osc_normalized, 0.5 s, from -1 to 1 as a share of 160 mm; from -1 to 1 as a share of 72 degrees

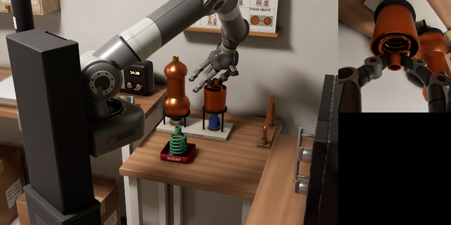R 729 170 237, 15 45 -88, -93 37 3, 17, tips 0 -21 175, 30 99 175, 0 20 178, -30 95 177. Base. Camera -614 -1060 939, 60 68 -42, 74 -67 -2

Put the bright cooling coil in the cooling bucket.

[0.001, 0.001, 0.043, 0.000, 0.000, 0.000, 0.69, 0.000, -0.109, 0.034, 0.000, 0.000, 0.000, 0.000, 0.166, 0.061, 0.000, 0.000, 0.000, 0.000, 0.000, 0.000]
